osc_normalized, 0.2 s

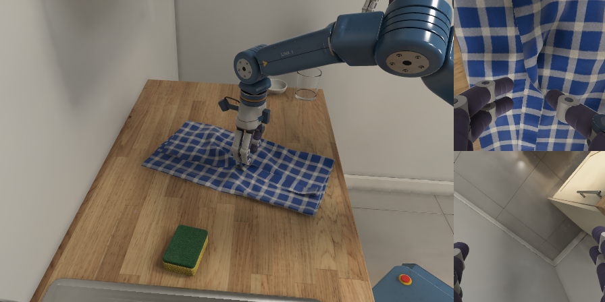R 690 -255 227, -4 7 -100, 5 100 7, 126, tips 0 -75 146, 12 74 147, -12 74 147. L 531 495 64, 0 0 -100, 34 -94 0, 34, tips 0 27 146, 12 -25 147, -12 -25 147. Camera -14 1048 646, 60 -53 -60, -65 -76 2

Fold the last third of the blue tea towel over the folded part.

[0.000, 0.000, 0.000, 0.000, 0.000, 0.000, -1.00, 0.000, 0.000, 0.000, 0.000, 0.000, 0.000, 0.000, 0.000, 0.000, -0.003, -0.001, -0.086, 0.000, 0.000, 0.000, 0.46, 0.000, 0.000, 0.000, 0.000, 0.000, 0.000, 0.000, 0.000, 0.000]
